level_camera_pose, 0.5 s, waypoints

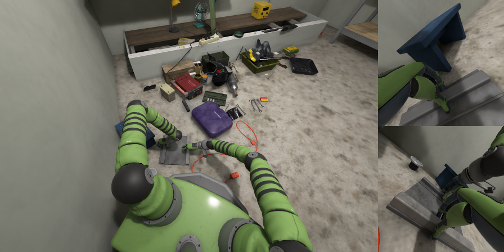R -9 1095 516, -31 93 22, -95 -32 4, 26, tips 14 16 148, 22 57 143, 6 58 144. L -205 1100 548, -6 100 0, 100 6 -3, 29, tips 15 -18 147, 24 -61 144, 6 -62 145. Camera 1129, 0 82 57, 100 0 0
R498774379469593522405468504026t500500500i500500500m500500500 L449775387494600500600506497029t500500500i500500500m500500500

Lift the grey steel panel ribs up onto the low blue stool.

R495770379469593522405468504012t503540496i497478490m500487494 L451771386495600500600505496012t502459496i496526489m500517493
